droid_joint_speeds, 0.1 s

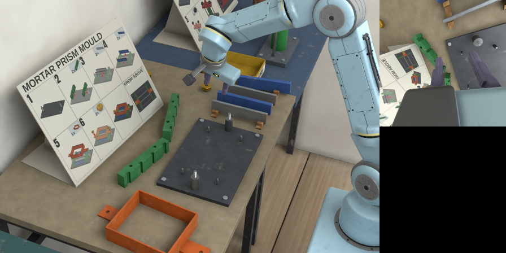R joints 27 24 18 101 -41 54 89, 566 -161 955, 19 -24 -95, -97 11 -22, 46. Torso joints 413. Camera 102 1130 1893, 29 -72 -63, -92 -39 2

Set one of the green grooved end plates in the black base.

[-0.56, 0.59, -0.11, -0.66, -0.54, 0.53, -0.42, 0.37, -0.001]
